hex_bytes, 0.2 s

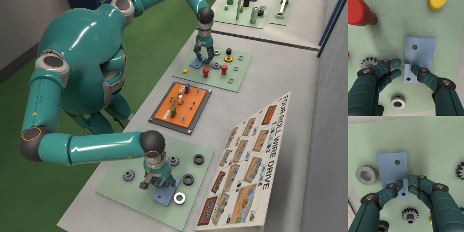R -88 761 359, 1 100 1, -90 0 44, 7, tips 0 -13 146, 12 11 147, -12 11 147. L 107 762 1025, 0 100 0, -81 0 59, 18, tips 0 18 145, 12 -17 146, -12 -17 147. Base. Camera 786, -4 76 65, 100 6 0

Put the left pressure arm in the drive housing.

800800800800800800FFF8008E377680075B7A480074E7A9800800800800800800DA5800800800800800800800800800800800800
